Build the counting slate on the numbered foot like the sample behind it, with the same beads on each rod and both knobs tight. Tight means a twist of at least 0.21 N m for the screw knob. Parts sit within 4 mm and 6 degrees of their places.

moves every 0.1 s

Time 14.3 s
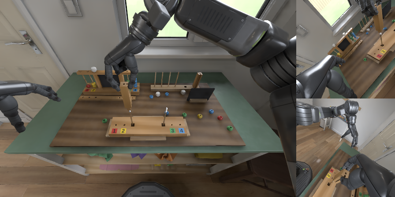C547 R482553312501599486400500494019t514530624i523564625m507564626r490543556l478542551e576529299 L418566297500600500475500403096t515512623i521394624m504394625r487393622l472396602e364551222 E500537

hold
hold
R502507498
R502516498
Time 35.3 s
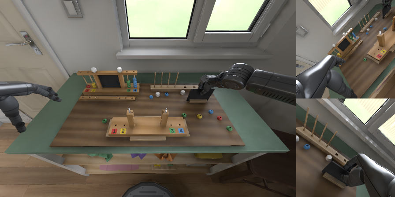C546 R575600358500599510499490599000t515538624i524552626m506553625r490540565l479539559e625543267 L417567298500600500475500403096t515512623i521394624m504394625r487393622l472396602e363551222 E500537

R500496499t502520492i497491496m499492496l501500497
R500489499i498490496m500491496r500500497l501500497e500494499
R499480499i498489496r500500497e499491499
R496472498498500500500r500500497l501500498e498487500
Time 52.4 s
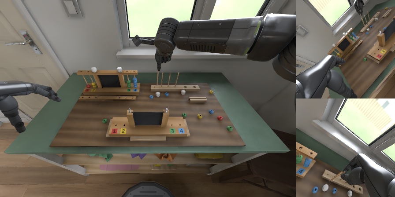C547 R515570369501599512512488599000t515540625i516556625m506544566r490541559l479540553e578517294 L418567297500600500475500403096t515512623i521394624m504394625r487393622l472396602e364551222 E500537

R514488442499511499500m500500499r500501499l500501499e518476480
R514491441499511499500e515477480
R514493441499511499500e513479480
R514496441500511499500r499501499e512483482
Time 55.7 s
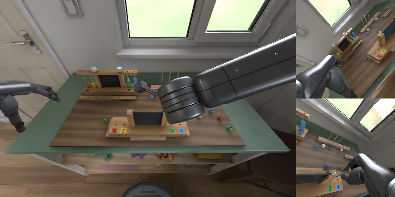C547 R528582311507599510549488586000t515540625i516556625m506544565r490542558l479541552e585505283 L418566297500600500475500403096t515512623i521394624m504394625r487393622l472396602e364551222 E500537

R504508501
R502509500
R501506499
hold
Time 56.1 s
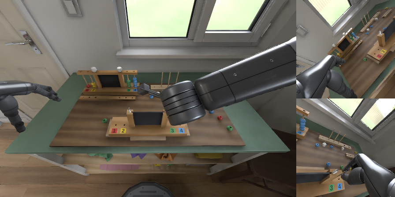C547 R529585311505599509549490587000t515540625i516556625m506544565r490542558l479541552e586507285 L418566297500600500475500403096t515512623i521394624m504394625r487393622l472396602e363551222 E500537

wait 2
Rt501506498i501495498
Rt500502499i500498499
Rt500499500i500501500
R501498500t500499500i500501500
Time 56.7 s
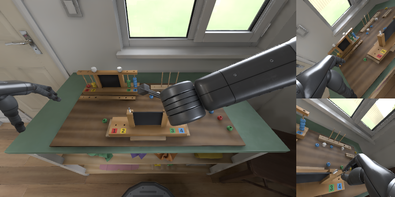C547 R529585311505599509549490587000t515540625i516557625m506544565r490542558l479541552e586507285 L418566297500600500475500403096t515512623i521394624m504394625r487393622l472396602e364551222 E500537

Rt500498500i500502500e498496498
Rt500498500i499503500
Rt500493500i499506500m500500501r500500501l500499501
Rt500488500i499511500m500501503r500499504
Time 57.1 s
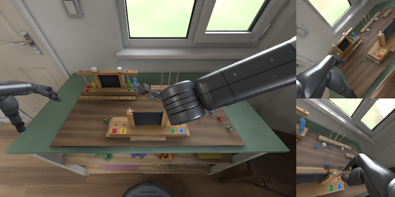C546 R529585312505599509549490586001t515537625i516560625m506544565r490542558l478541553e586506284 L418567298500600500475500403096t515512623i521394624m504394625r487393622l472396602e364551222 E500537

Rt500486500i499512500m500500504l501497503
Rt500490500i500507500m500500504l501498503
Rm500500503r500500502l501498503
Rr500500502l500500502
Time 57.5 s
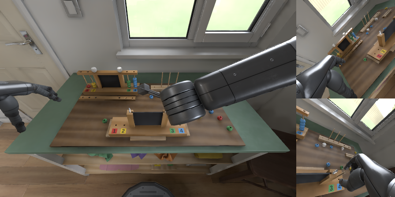C546 R529585312505599509549490587019t515523625i515570625m507544570r490541562l479538556e585506284 L418567298500600500475500403096t515512623i521394624m504394625r487393622l472396602e364551222 E500537

Rm500500502r500500502l500500502
Rm500500502r500500502
Rr500500502l501500502
Rm500500502r500500502
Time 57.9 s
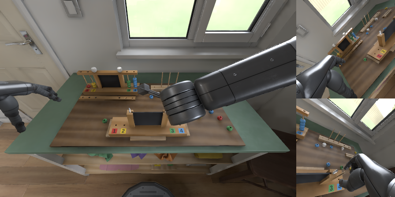C546 R529585312505599509549490587020t515523625i515570625m507544572r490541564l478538558e585506284 L418567298500600500475500403096t515512623i521394624m504394625r487393622l472396602e364551222 E500537

hold
Rl500501501
R501497499m500499501
R501488499r500499500
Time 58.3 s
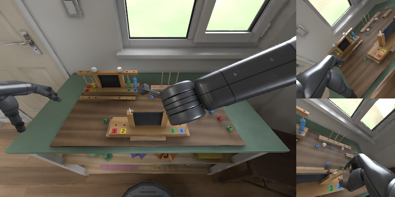C546 R529585311505599509549490587020t515523625i515570625m507544573r490541566l479539559e586506284 L418567298500600500475500403096t515512623i521394624m504394625r487393622l472396602e364551222 E500537

R502478500500499500500
R505473502500494502500
R509475506501488505500
R515487511501483507500
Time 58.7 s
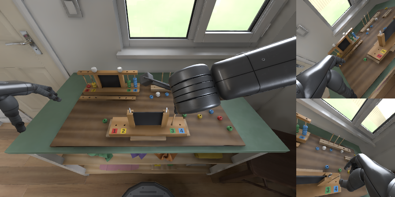C546 R530576313501600509543491590019t515523625i515570625m507543574r490540566l479539560e594505279 L418567298500600500475500403096t515512623i521394624m504394625r487393622l472396602e364551222 E500537

R520499515501481507500
R522510517500481507500
R520515517500481507500
R518518515500481507500e539534478
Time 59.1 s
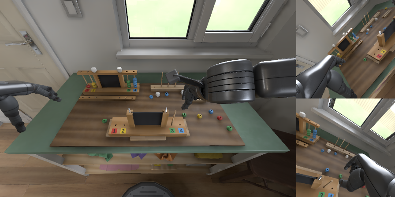C546 R537578319490599508519494598019t515523625i515570625m507543574r490540566l479539560e613517271 L417567298500600500475500403096t515512623i521394624m504394625r487393622l472396602e363551222 E500537

R518520514499481507500
R517521513499481506500
R516522513499481506500
R515523513498481506500
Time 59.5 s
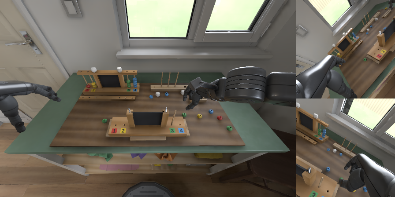C547 R543587324480598502493496600019t515523625i515570625m507543574r490540566l479539560e625530263 L417566298500600500475500403096t515512623i521394624m504394625r487393622l472396602e363551222 E500537

R514524512497482507500
R513524511497482506500
R512525510497481506500
R510526509497481506500
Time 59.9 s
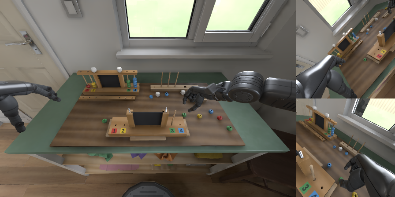C547 R547597328472596492468499595019t515523625i515570625m507543574r490540566l479539560e629538260 L417566298500600500475500403096t515512623i521394624m504394625r487393622l472396602e363551222 E500537

R508527507497482505500e499513507
R504526505498486504500e497511509
R501522502499491502500
R501514500500495501500
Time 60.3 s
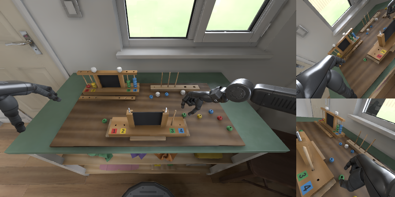C546 R549607330469593482451500587019t515523625i515570625m507543574r490540566l479539560e628543262 L417567298500600500475500403096t515512623i521394624m504394625r487393622l472396602e363551222 E500537

R501506499
hold
hold
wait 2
R499499499
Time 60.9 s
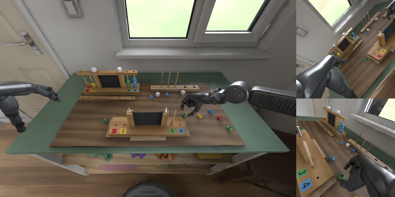C546 R549609331469593482449500586019t515523625i515570625m507543574r490540566l479539560e628544263 L417567298500600500475500403096t515512623i521394624m504394625r487393622l472396602e363551222 E500537

R499498499
hold
hold
hold
R500507499
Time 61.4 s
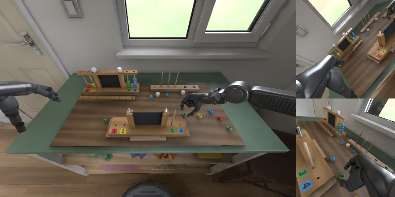C546 R549609330469593482449500586019t515523625i515570625m507543574r490540566l479539560e628544263 L417567298500600500475500403096t515512623i521394624m504394625r487393622l472396602e363551222 E500537

R500515499
R500518499
R501515500
R501509500
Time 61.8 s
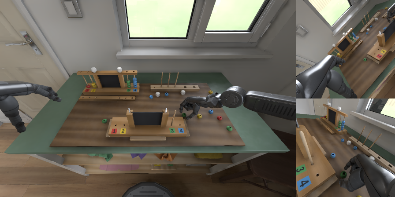C546 R549615330469593482449500586019t515523625i515570625m507543574r490540566l479539560e627546264 L417567298500600500475500403096t515512623i521394624m504394625r487393622l472396602e363551222 E500537

R500505500
hold
Rt500501499
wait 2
Rt500502500
R500501499t500505500i500495500
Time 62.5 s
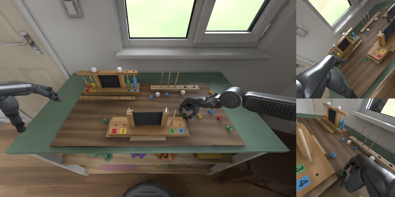C546 R549616331469593482449500586020t515522624i515570625m507543574r490540566l479539560e627546265 L417567298500600500475500403096t515512623i521394624m504394625r487393622l472396602e363551222 E500537

R500502499t500504500
R500503499t500505500i500495500
Rt500505500i500495500
Ri500495500
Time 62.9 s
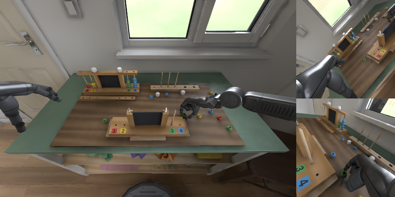C546 R549616331469593482449500586015t515524624i515565626m507543574r490540566l479539560e627546265 L417567298500600500475500403096t515512623i521394624m504394625r487393622l472396602e363552222 E500537

Rt500505500i500495500
Rt499506500i500495500
Rt499506500i500495500
Rt499503499i500498499
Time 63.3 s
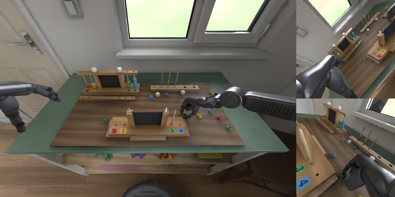C546 R549616331469593482449500586011t516526625i515560626m507543574r490540566l479539560e627546265 L417567298500600500475500403096t515512623i521394624m504394625r487393622l472396602e363552222 E500537

Rt500507498i501494498m500500499r500501499l500500499
R501499499t500509498i501492497m500500497r500500497l500500497
R501491499l501500497
R498479498m500500497r500500497e502489495
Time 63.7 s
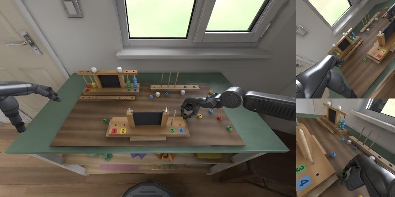C546 R549615330469593482449500586010t515527625i516560625m507543572r490540563l479539557e627546264 L417567298500600500475500403096t515512623i521394624m504394625r487393622l472396602e363551222 E500537

R494466494t500506499i501494499m500500497r500500497l501501498
R488458489i501495499m500500497l500500498
R484454486t501505499m500500497r500501498l500501498
R481452483499500500500
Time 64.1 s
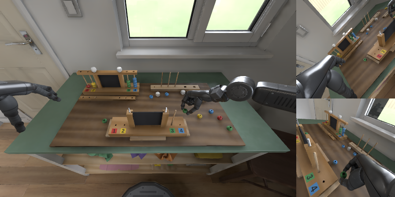C547 R546602328469593482449500586010t515527625i516560626m507544569r490540561l479540555e628540261 L417566297500600500475500403096t515512623i521394624m504394625r487393622l472396602e363551222 E500537

R480452482e498481496
R478453480e496477497
R476454479t500507499i500494498
R475462478i501493497r500501499
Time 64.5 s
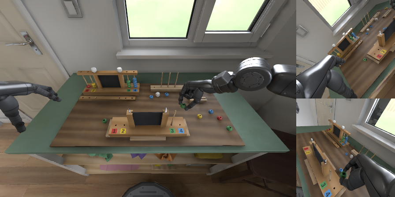C546 R536581319469593482449500586010t516527625i516560626m507544567r490541560l479541554e627532260 L417567298500600500475500403096t515512623i521394624m504394625r487393622l472396602e363551222 E500537

R475474478t500508498i501492497m500501499l500500499
R481491483t501509498m500501498r500501498
R490506491t501508498i501494499l500500499
R497513497t501507499
